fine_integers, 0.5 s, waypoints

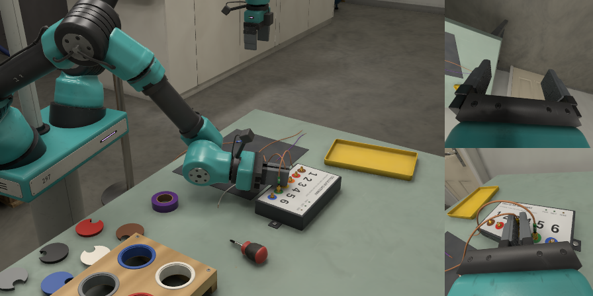R 818 -89 64, 94 32 -11, 32 -95 0, 7. L 535 441 201, 0 0 -100, 0 100 0, 94. Camera 1147 -1067 684, -39 79 -47, 90 43 -2
81809,-8866,6410,-21652,-3573,-19303,720,53469,44052,20106,3,31414,-9,9400

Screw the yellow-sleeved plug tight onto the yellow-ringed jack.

81714,-8667,6309,-24587,3292,-21957,16,53452,44081,20103,8,31414,-7,9400
